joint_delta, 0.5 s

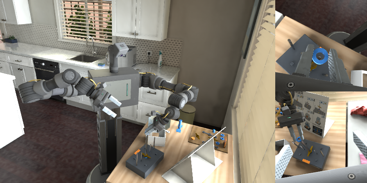R joints 113 49 -75 122 -56 9 -60, 506 -119 490, 41 71 -58, 86 -50 0, 110. L joints 90 34 -82 99 -70 35 -135, 472 93 266, -34 -59 -73, -87 50 0, 27. Torso joints 815. Base. Camera 1372 -379 1016, -83 36 -42, 38 92 4

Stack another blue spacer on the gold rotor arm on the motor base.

R500500500499500500499500 L463499478486518472465495
